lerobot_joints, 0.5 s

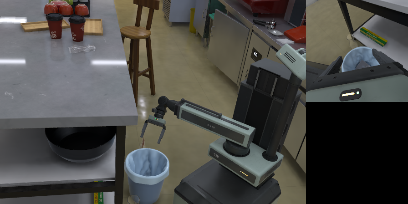R joints 78 8 43 -96 -97, 325 -453 498, 64 25 -73, 36 -93 0, 110. Torso joints 186. Camera 1538 713 1787, -62 -60 -52, -73 68 8
{"j1.pos": 77.7, "j2.pos": 8.2, "j3.pos": 42.7, "j4.pos": -96.1, "j5.pos": -96.7, "grip.pos": 100, "t1.pos": 185.6}

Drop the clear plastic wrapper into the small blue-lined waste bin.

{"j1.pos": 77.7, "j2.pos": 8.2, "j3.pos": 42.6, "j4.pos": -96.1, "j5.pos": -96.7, "grip.pos": 100, "t1.pos": 238.1}
